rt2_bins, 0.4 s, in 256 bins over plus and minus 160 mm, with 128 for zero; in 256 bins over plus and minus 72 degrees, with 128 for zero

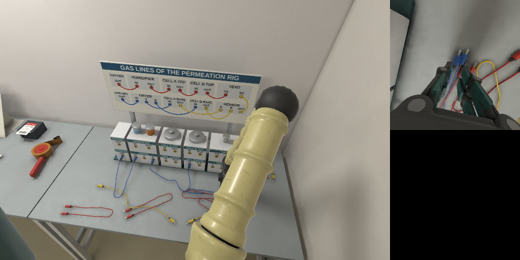R 543 -587 903, 0 1 -100, -95 31 0, 22. Camera -8 -194 1945, 69 -25 -68, -32 -95 3

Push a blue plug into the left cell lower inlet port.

0 129 130 129 128 128 128 205
